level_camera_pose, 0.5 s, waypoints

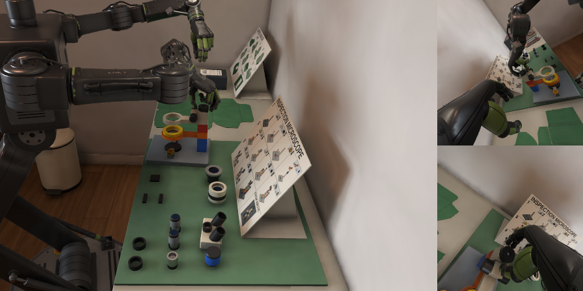R -19 564 1131, 0 100 -1, 100 0 -4, 43, tips 15 18 124, 24 76 125, 6 76 125, -10 41 64, -21 39 58. L -49 465 1368, 7 98 -17, -38 18 91, 51, tips 15 -14 124, 24 -80 125, 6 -80 125, -10 -41 66, -21 -39 59. Base. Camera 778, 3 54 84, 100 -6 0
R495641533500600499600500496043t500500500i500500500m500500500r500500500l500500500 L488616592507598483462518591051t500500500i500500500m500500500r500500500l500500500 B500500500

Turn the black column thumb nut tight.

R495641532500600499554501584043t501501500m500499500r500500501l500500502 L488616592507598483462518591052l501500500
